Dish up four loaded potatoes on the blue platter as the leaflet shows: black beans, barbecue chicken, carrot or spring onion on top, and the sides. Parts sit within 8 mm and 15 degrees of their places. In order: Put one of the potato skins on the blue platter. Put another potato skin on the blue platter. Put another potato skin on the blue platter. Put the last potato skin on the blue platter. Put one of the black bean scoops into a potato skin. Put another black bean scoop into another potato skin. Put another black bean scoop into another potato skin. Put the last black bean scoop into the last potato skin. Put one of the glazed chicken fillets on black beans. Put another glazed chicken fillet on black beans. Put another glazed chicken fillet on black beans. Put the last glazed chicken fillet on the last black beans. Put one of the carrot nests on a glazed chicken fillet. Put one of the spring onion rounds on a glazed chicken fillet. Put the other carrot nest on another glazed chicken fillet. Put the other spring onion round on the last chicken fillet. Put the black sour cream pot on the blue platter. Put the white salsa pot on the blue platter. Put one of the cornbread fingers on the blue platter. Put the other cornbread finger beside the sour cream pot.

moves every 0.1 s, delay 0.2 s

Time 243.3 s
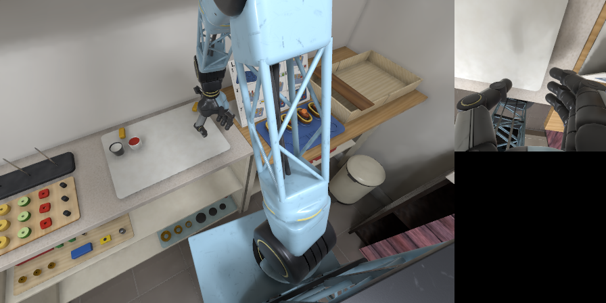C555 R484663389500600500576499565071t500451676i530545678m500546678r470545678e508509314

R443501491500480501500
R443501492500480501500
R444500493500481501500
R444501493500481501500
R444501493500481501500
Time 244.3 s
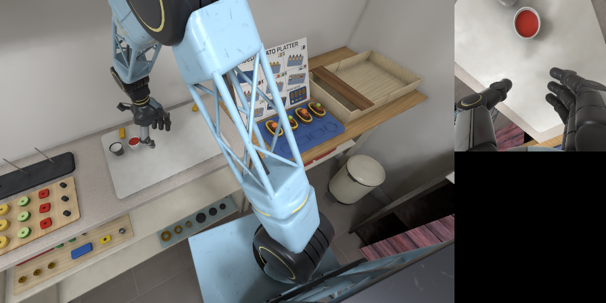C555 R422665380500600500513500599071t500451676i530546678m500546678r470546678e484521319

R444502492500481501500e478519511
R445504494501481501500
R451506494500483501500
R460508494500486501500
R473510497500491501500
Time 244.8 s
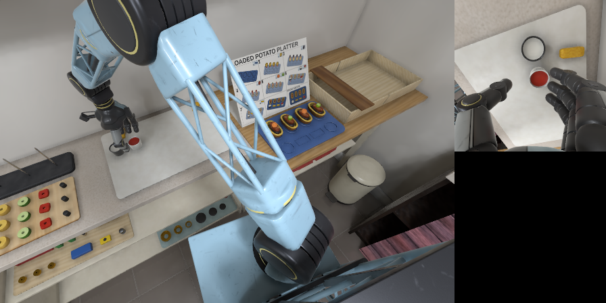C555 R393666376501600500478500597071t500451676i530546678m500546678r470546678e471531324

R484511498501495501500
R493507499
R498502499500499501500
hold
hold
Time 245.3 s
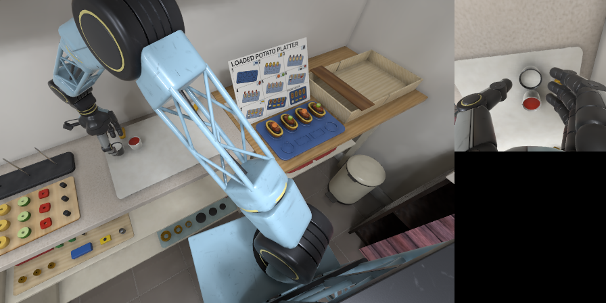C555 R383670375500600500466500594071t500451676i530546678m500546678r470546678e466536326

R501500500500500500500
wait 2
R500500500
Rt500502500i500498500m500498500r500498500
R500505500t500501500i500499500m500499500r500499500
R500510500t500504500i500498500m500497500r500498500
R500515500t500503500i500498500r500498500
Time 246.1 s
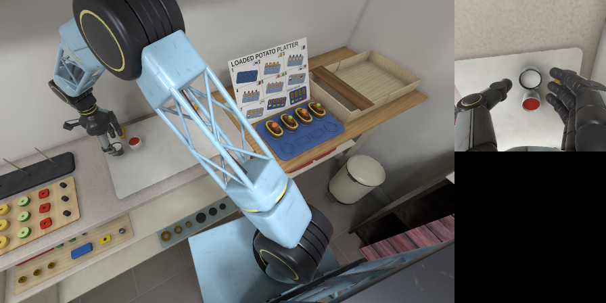C555 R383671375500600500466500594070t500452676i530545678m500545678r470545678e466536326

R500516500
R500513499
R500509500t500504500i500496500m500495500r500496500
Rt500507500i500493500m500492500r500492500
Rt500510500i500490500m500489500r500490500
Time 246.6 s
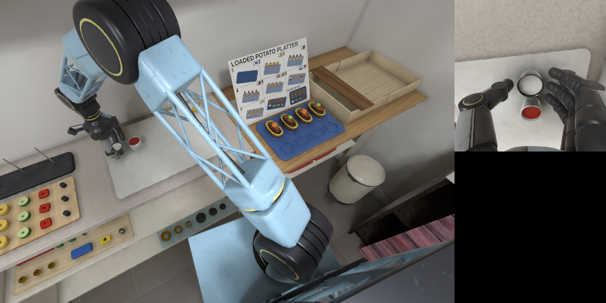C555 R382678375500600500466500594064t500455676i530543678m500542678r470543678e463539328

Rt500512500i500488500m500489500r500488500
Rt500502500i500499500m500499500r500499500
Rt500502499i500501500m500499499r500501500
R500500500t500505498i500502499m500497498r500501499
Rt500506498i500499499m500496498
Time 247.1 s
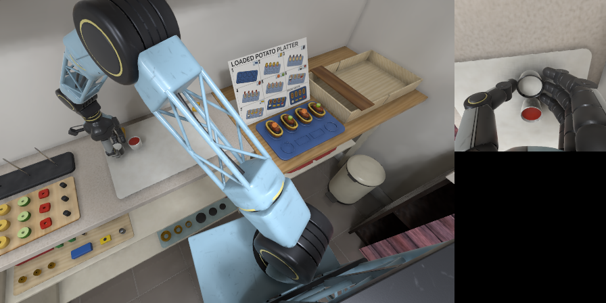C555 R382678375500600500466500594050t500462677i530533678m500535679r470533678e463539328

Rt500508498i500496499m500493499r500496499
R500498500m500492499
R500491500t500506499
R502482500i500498500m500491498r500498500
R509472500500498500500t500506499
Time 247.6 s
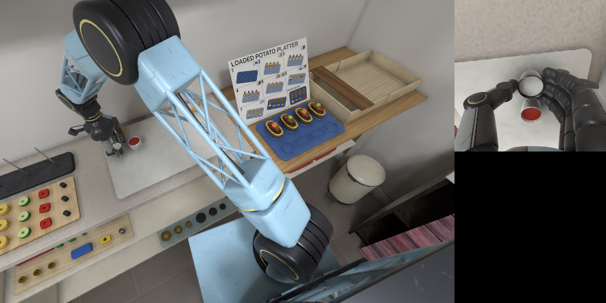C555 R382678375500600500466500594048t500465675i530531677m500536678r470531677e463539328

R518468500500495500500m500490498
R534471501500491500500
R548479502500488500500
R557488502500486499500
R558493502500485499500
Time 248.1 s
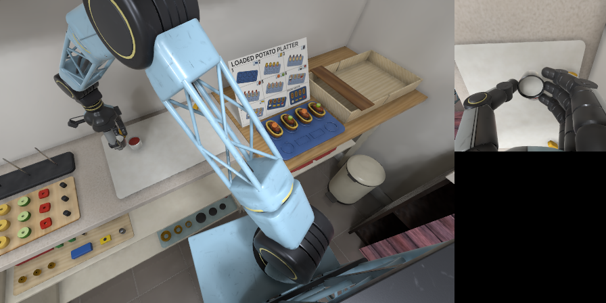C555 R395664375499600500455499589048t500465675i530530677m500536678r470529677e476527324

R558497502499484499500
R559498503499484499500
R559498502499485499500
R558497502500485499500
R558498502500485500500
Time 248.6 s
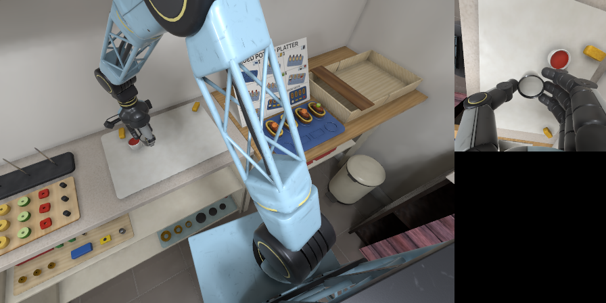C555 R422662376500600500434500575048t500465675i530530677m500536678r470529677e492518323

R559498502500485499500
R559498502499485499500
R558498502499484499500
R558498502500485499500
R559498502500485499500
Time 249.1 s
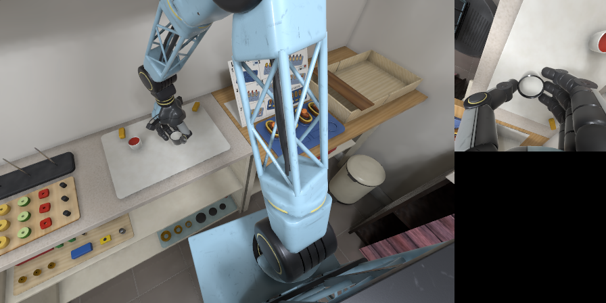C555 R453661377499600500416499554048t500465675i530530677m500536678r470529677e510510319

R558497501500485499500
R558498502500485499500
R558498502500485499500
R559498502499484499500
R559497502500484499500
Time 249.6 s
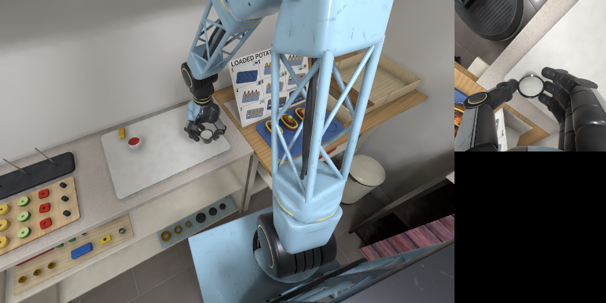C555 R486660378499600500403499526048t500465675i530530677m500536678r470529677e527505311

R558498502500485499500
R558498502500485499500
R558498502499485499500
R559498501500485499500
R558498501500485499500
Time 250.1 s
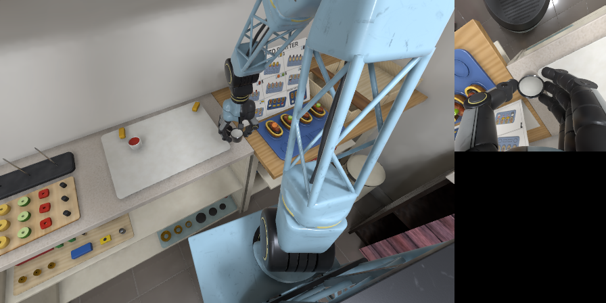C555 R513659379499600500400499500048t500465675i530530677m500536678r470529677e535503305

R558498502500484499500
R558498503500484499500
R558498502500485499500
R557499501500485499500
R551502502500487499500
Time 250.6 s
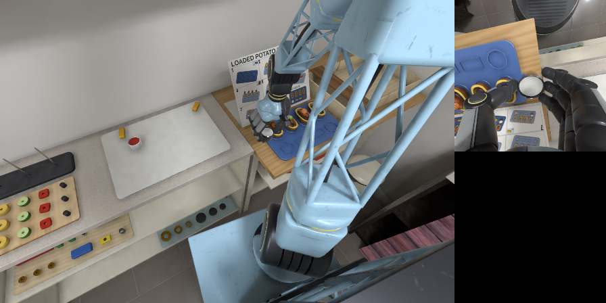C555 R544658380499600500404499472048t500465675i530530677m500536678r470529677e543502302

R543504501500489499500
R530506501500492499500
R519507501500495499500
R509505501
R502502500500499499500
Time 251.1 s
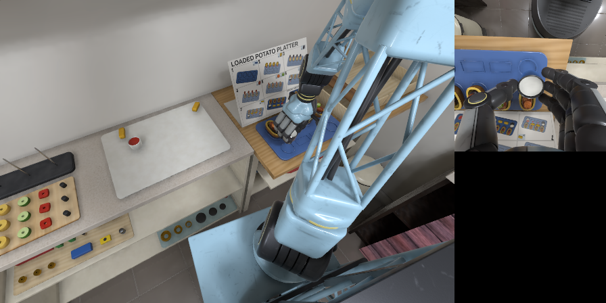C555 R566660380499600500412499453048t500465675i530530677m500536678r470529677e551504306

hold
hold
hold
R500505500
R500512499e507503508
R500521498e510506514
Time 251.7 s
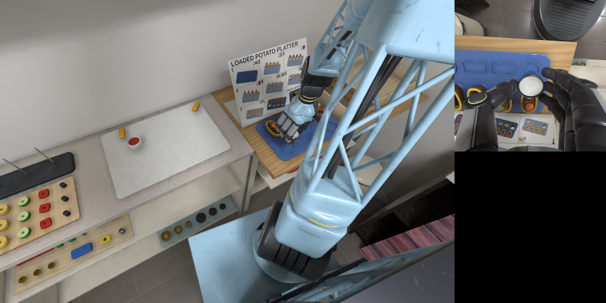C555 R567661380500600500412500452048t500465675i530530677m500536678r470529677e551504306

R501525498
R500526499
R500523500
R500516500
R500510500t500504500m500492499
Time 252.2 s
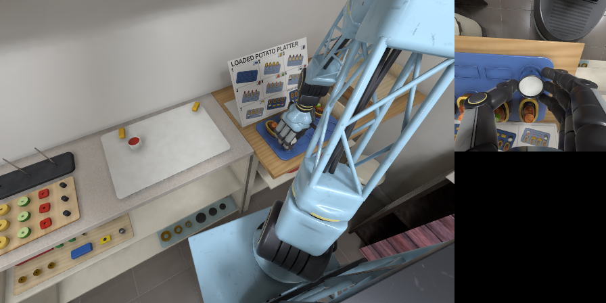C555 R567673380500600499412500452048t500465675i530530677m500536678r470529677e557508316

R500505499t500501500m500497500
R500503500t500500499m500501500
Rt500500499i500501500r500501500
Rt500499500i500502500m500501500r500502500
Rt500499500m500501500
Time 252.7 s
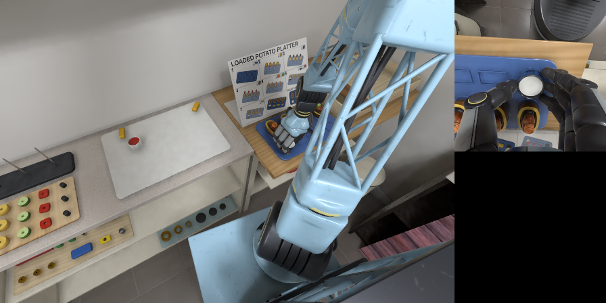C555 R567677380500600500412500452050t500464675i530530677m500537679r470529677e558509319

Rt500497500i500504500m500503500r500504500
Rt500492500i500509500m500506499r500509500
Ri500509500r500510500
Rt500495501i500507501m500503500
Rt500498500
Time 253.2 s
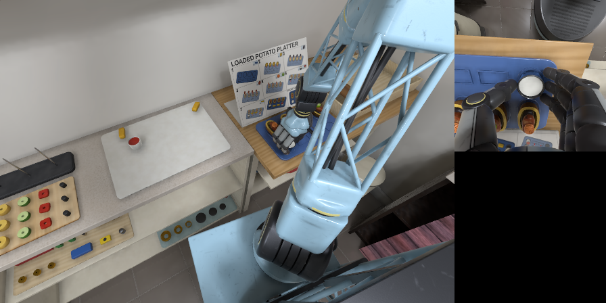C555 R567677380500600500412500452056t500461675i530534677m500540678r470534677e558509319

R500498500m500499500
R500491500i500501500m500499500r500501501
R499483499
R493474499
R485469500t500498500i500502500m500502500r500502500
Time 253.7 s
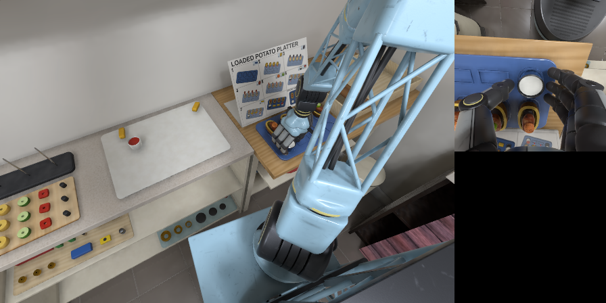C555 R567674380500600500412500452063t500456676i530542678m500542678r470542678e556508316

R469472501t500496500i500504500m500504500r500504500
R454480501
R444490501500500500500
R443496501
R443500501
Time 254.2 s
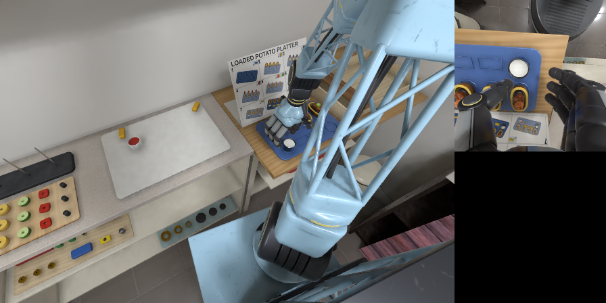C555 R555662380500600500412500452068t500453676i530545678m500545678r470545678e549503306

R443501502
R443502501
R443502501
R443502501
R442501501
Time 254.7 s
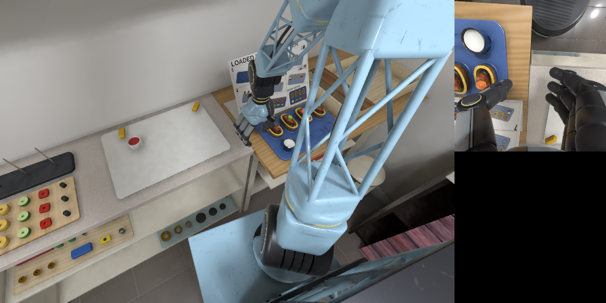C555 R526662380501600500412501453070t500452675i530545678m500546678r470546678e540503307

R442501501
R443501501500501501500
R443502501
R443502501
R443501502
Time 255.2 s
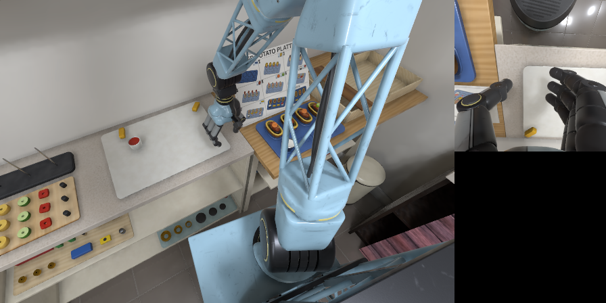C555 R496662381501600500412501453070t500452675i530545678m500546678r470546678e532505314

R443501501
R443501501
R443502501
R443502501
R443501501
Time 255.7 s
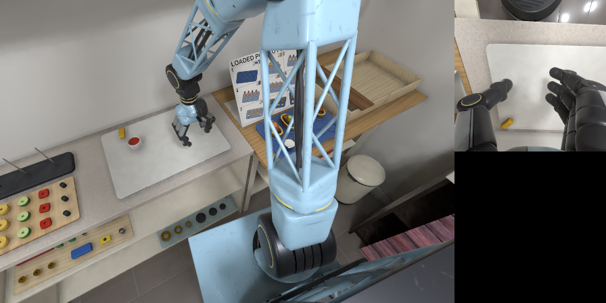C555 R466663382501600500411501454070t500452675i530545678m500546678r470546678e520510323

R443501500
R443501500
R443502501
R443502502
R444503501
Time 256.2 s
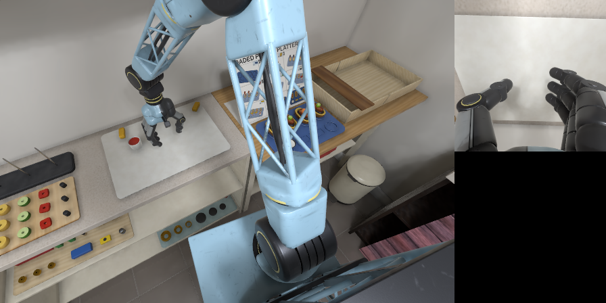C555 R433664382501600500411501454070t500452675i530545678m500546678r470546678e502519332

R445504501
R451506501
R460508501
R473510501
R484511500
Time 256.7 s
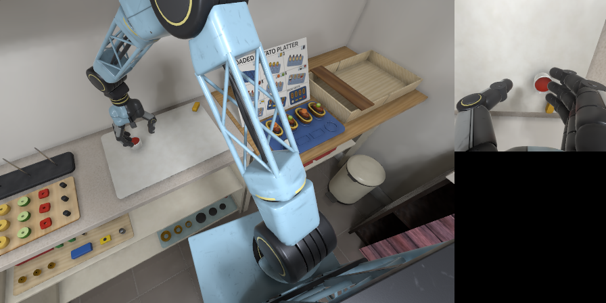C555 R406667383501600500411501453070t500452675i530545678m500546678r470546678e487530338

R493508500
hold
hold
hold
hold
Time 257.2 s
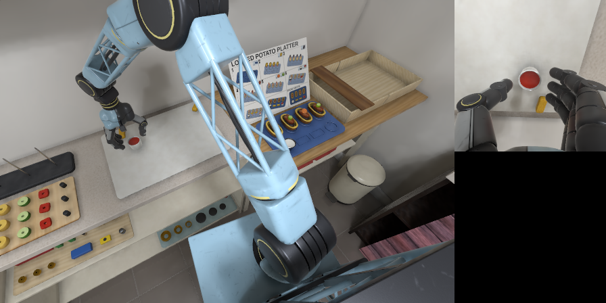C555 R399670383501600500411501453070t500452675i530545678m500546678r470546678e483533339

R501504500t500502500i500498500m500498500r500498500
R502509501i500499500m500499500r500499500
R502515501t500505500i500497500m500497500r500497500
R501517500t500502500
R501514499t500505500i500494500m500494500r500494500
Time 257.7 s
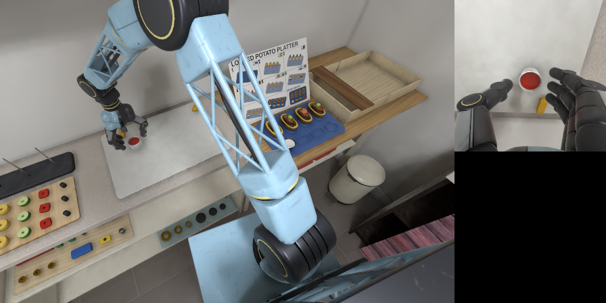C555 R400673383501600500412500453068t500454676i530545678m500545678r470545678e482534340

R500509500t500507500i500492500m500492500r500492500
Rt500510500i500489500m500489500r500489500
R500501500t500512500i500488500m500488500r500488500
Rt500501500i500499500m500499500r500499500
Rt500503499i500500499m500498499r500500499
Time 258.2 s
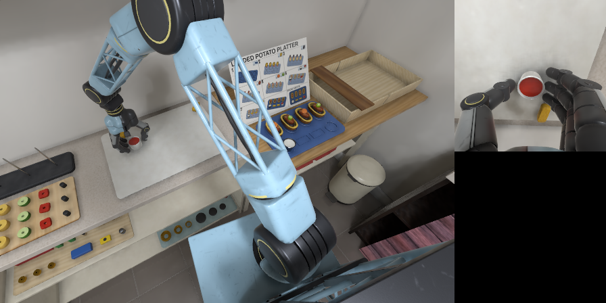C555 R400678383501600500412500453053t500460676i530536678m500537678r470537678e481536342

Rt500505498i500501499m500496498r500500499
Rt500507498i500498499
Rt500507499i500497500m500494499r500497500
hold
R500498500m500493499r500498500
